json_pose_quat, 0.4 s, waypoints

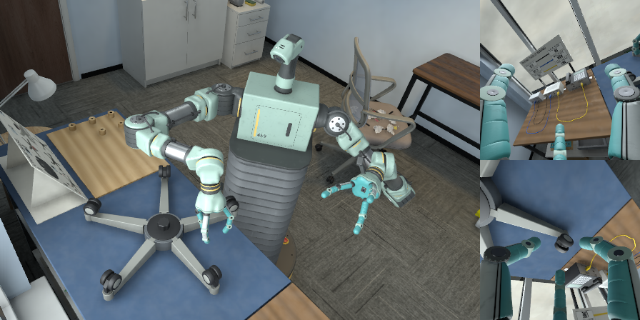R 520 -139 186, 26 16 -95, 57 77 28, 69, tips 0 -42 147, 36 21 147, -37 21 147. L 477 249 367, 88 -47 -8, -47 -88 -4, 142, tips 0 82 147, 71 -41 147, -71 -41 147. Base. Camera 1278 -48 1172, -75 -4 -66, -16 98 12
{"right": {"position": [0.520, -0.139, 0.186], "rotation": [0.100, 0.315, 0.937, 0.117], "gripper": 0.069, "thumb": [0.000, -0.042, 0.147], "index": [0.036, 0.021, 0.147], "middle": [-0.037, 0.021, 0.147]}, "left": {"position": [0.477, 0.249, 0.367], "rotation": [0.152, 0.708, -0.192, 0.662], "gripper": 0.142, "thumb": [0.000, 0.082, 0.147], "index": [0.071, -0.041, 0.147], "middle": [-0.071, -0.041, 0.147]}, "base": [0.000, 0.000, 0.000]}

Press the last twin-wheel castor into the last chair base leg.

{"right": {"position": [0.462, -0.149, 0.235], "rotation": [0.134, 0.313, 0.937, 0.074], "gripper": 0.068, "thumb": [0.000, -0.042, 0.146], "middle": [-0.036, 0.021, 0.147]}, "left": {"position": [0.477, 0.249, 0.366], "rotation": [0.152, 0.709, -0.192, 0.662]}}
